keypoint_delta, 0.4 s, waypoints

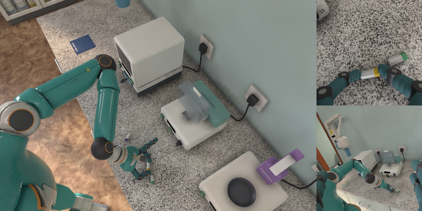R -282 455 -92, 44 7 89, 85 28 -44, 126, tips 0 -75 146, 12 74 147, -12 74 147. L -51 890 246, 60 80 -2, -22 15 -96, 66, tips 0 22 144, 12 -102 129, -12 -19 146. Camera 911, -2 87 50, 100 2 0

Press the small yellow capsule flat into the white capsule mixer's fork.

R500500500500500500500500500 L500484501507496518497500491t500496499i500498499m500508498
